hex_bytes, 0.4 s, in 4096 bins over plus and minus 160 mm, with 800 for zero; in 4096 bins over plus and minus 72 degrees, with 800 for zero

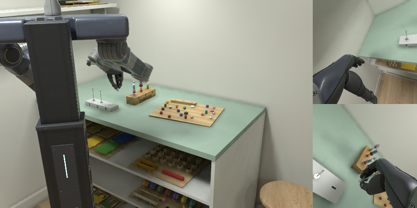R -247 544 1714, 18 98 -11, 57 -1 82, 6, tips 14 36 124, 23 58 125, 6 58 126, -10 42 58, -22 41 52. L -641 465 1595, 0 100 0, 17 0 -99, 96, tips 15 12 123, 21 -106 124, 4 -106 125, -13 -107 122, -28 -104 102. Base. Camera 683, -1 36 93, 100 2 0

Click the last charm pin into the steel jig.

9D76829878087D282AFFF800800800800800800800800800800800800800800800800800800800800800000800800800800800800800800800800800800800800800800800800
